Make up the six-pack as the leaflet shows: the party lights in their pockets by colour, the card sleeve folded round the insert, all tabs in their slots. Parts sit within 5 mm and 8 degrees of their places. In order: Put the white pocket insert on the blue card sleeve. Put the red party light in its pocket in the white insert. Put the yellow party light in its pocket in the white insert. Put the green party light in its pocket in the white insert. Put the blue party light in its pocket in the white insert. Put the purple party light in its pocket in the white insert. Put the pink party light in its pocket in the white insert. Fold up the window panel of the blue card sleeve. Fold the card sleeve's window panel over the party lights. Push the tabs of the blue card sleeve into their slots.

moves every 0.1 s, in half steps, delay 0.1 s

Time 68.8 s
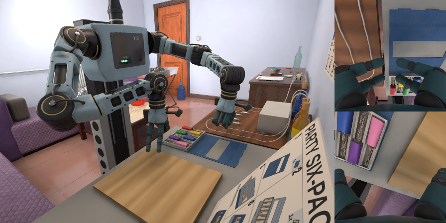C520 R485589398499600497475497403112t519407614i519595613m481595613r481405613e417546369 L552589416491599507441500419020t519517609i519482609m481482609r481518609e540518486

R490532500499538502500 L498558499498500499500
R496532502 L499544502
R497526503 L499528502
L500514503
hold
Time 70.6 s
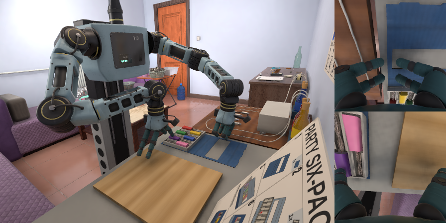C520 R484595398498600497453497412112t519409615i519595613m481595613r481405613e414549372 L552599415492599506441500419020t519517609i519482609m481482609r481518609e537523483

Rt500496497 L500502503
L499504504
L501510506
L501512506
Rt500501501 L499512504
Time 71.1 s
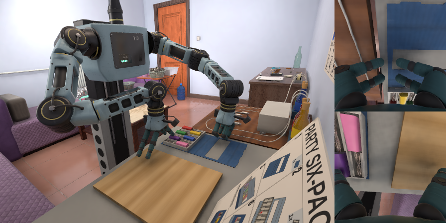C520 R484596398498600497453496412112t519404611i519595613m481595613r481405613e414549372 L552600415492599506441500419020t519517609i519482609m481482609r481518609e537523483

L499512502
Rt500502501 L499512502
hold
L499498502t500501501
Rt500499499
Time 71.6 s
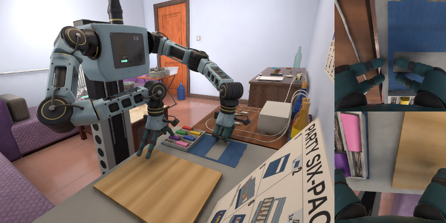C520 R484595398498600497453496412112t519407614i519595613m481595613r481405613e414549372 L552602416492600506441500419019t519517608i519482608m481482609r481518609e536524483

hold
Rt500497497 Li500500501
hold
Rt500498498 Lt500501501
Rt500497497 Lt500495500i500505500m500505500r500495500
hold
Rt500497497 Lt500495500i500505500m500505500r500495500
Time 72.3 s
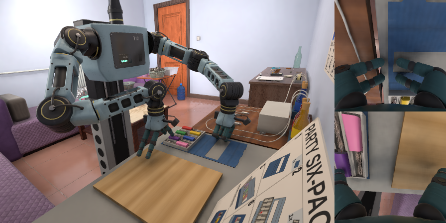C520 R484595398498600497453497412112t519407614i519595613m481595613r481405613e414549372 L552602416492599506441500419019t519517609i519483609m481482609r481518609e536524483

L497502503t500495500i500505500m500505500r500495500
Rt500497497 Lt500495500i500505500m500505500r500495500
Lt500495500i500505500m500505500r500495500
Lt500495500i500505500m500505500r500495500
L499502502502500501500t500495500i500505500m500505500r500495500
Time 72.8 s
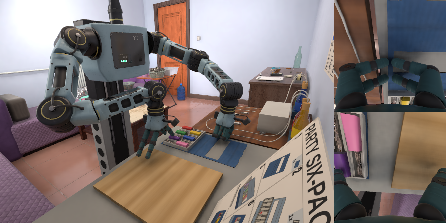C520 R484596398498600497453496412112t519405613i519595613m481595613r481405613e414549372 L552602416492600506441500419002t519509609i519490609m481490609r481510609e536524483

Lt500500501i500500501m500503500r500497500
L500502503t500497497i500506495m500505496r500495496
L500502503t500493493i500512490m500509491r500491491
Lt500491491i500515486m500513487r500487487
Li500515487m500512489r500488489
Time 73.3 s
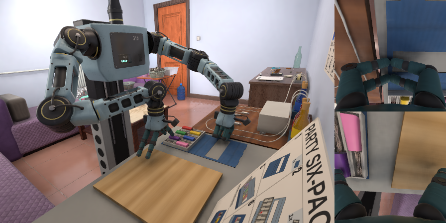C520 R484596398498600497453496412112t519405612i519595613m481595613r481405613e414549372 L552602416492599507441500419000t519508609i519492609m481495607r481506607e536524482

Lt500490492
Lm500511491r500489491
Rt500499499
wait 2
R499508502 L500484503490500487500
R497516500 L497470503480500474500
L494458508472500464500
R497510500498500499500t500501501 L488454511471500463500
L484454513469500462500
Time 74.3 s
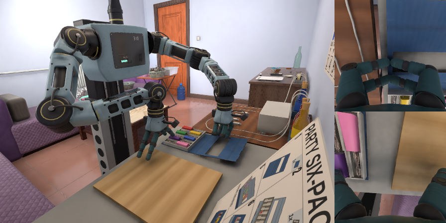C520 R484597398499600498453497412112t519403611i519595613m481595613r481405613e413549372 L552599416504600498441501419000t519508609i519492609m481495607r481505607e540522490

Rt500502502 L481454513472502462500
R497506500t500503503 L476454514472502462500
L472454518473500463500
Rt501504504 L467458522474500466500
Rt501505504 L464462525475500467500
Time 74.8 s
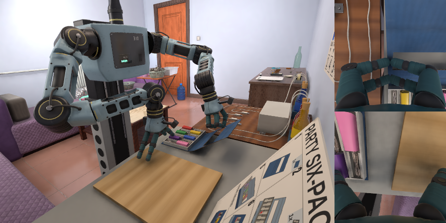C520 R484597398500600499453499412112t518403610i519595613m481595613r481405613e412549372 L549590418531593478441500419000t519508609i519492609m481495607r481505607e546518503

L460466527479500472500
Rt500505505 L457470527482500475500
Rt500504503 L456476529483500476500
L455484530485500477500
L452488530484500479500e498508509
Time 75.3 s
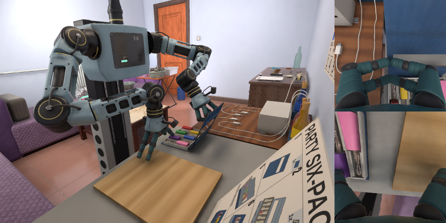C520 R484597398501600499453499412112t519405612i519595613m481595613r481405613e412549372 L542583423548580464441500419000t519508609i519492609m481495607r481505607e546519510

L449492531485500480500e507466472
L449496531487500481500e512420432
L458502530488500483500e506394401
R497510497t500501501 L475502524493500487500e499416419
L490500515e496448451
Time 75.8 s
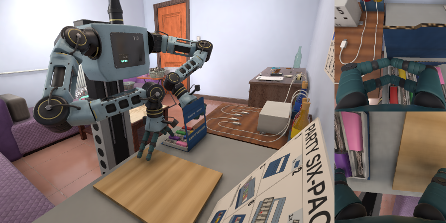C520 R484596398501600499453500412112t519407614i519595613m481595613r481405613e412549372 L532581429558568456441499419000t519508609i519492609m481495607r481505607e547511503

Rt500501501
hold
hold
hold
L500500500t500493496i500514491m500508496r500492496
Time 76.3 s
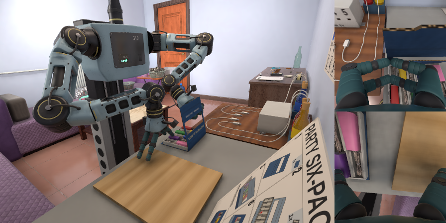C520 R484597398501600499453500412112t518405612i519595613m481595613r481405613e412549372 L531582431561565455441499419000t519508609i519492609m481495607r481505607e547504497

Lt500503511i500502509m500498512r500502512
L499500502t500526523i500474524m500471526r500529526
Lt500552521i500452522m500450524r500550524
Lt500553511i500448514m500447514r500553514
hold
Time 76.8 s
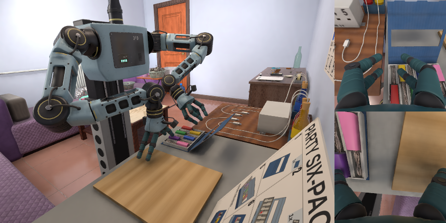C520 R484597398501600499453499412112t518405612i519595613m481595613r481405613e412549372 L531582431561565455441500419059t519541633i519466633m481466633r481534633e547504497

Lt500515498
Lt500505499i500488498m500489498r500511498
hold
Rt500504503 L512490489505500507500i500495499
L532472467513500516500
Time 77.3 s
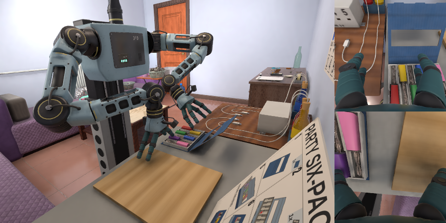C520 R484597398501600499453499412112t518405612i519595613m481595613r481405613e412549372 L531582431561565455441500419112t518566631i519436632m481436631r481564631e547504497

L558452442521498528500
R498508499495500506500t501503502 L580432418528498538500
Rt501502502 L591420398533496548500
Rt501501501 L593416382537496556500
L577430380536498560500
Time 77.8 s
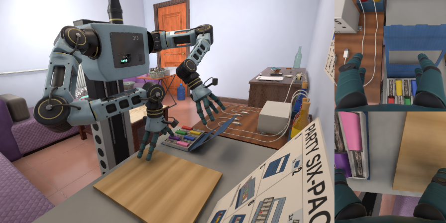C520 R484597398501600500453500412112t519406613i519595613m481595613r481405613e412549372 L545572417545584471443503418112t519566631i519434631m481434631r481566631e547494498

L551458390533500558500
L531482402530500555500
L512508425526500547500
Rt500503503 L493534455519500536500
L473542489
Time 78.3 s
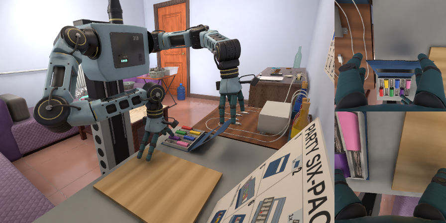C520 R484597398500600499453500412112t519405612i519595613m481595613r481405613e412549372 L554565398513599493443501418112t519566631i519434631m481434631r481566631e538496476

L454516519503502505500
Rt500505504 L437482539497502495500
L426456553493500489500
Rt500505505 L419452561492500488500
L415458563493500489500
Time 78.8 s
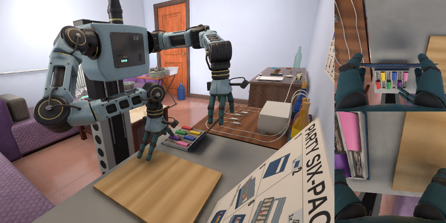C520 R484597398500600499453500412112t518406613i519595613m481595613r481405613e412549372 L543565401508599494442500418112t519566631i519434631m481434631r481566631e538496477

L414468564495500491500
L411478564497500495500
Rt501506505 L412488567498500496500
L413498566
L414506564e503484515
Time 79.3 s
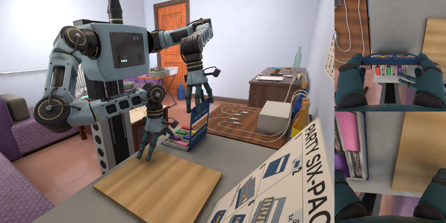C520 R484597398500600499453499412112t519404612i519595613m481595613r481405613e412549372 L526559413514598489442499418112t519566631i519434631m481434631r481566631e543487488

Rt500506504 L417514561503500503500e501490508
L420520556505500504500
Rt500504503 L424528549506500508500
L431532544508500509500
Rt500501501 L438536538508500509500
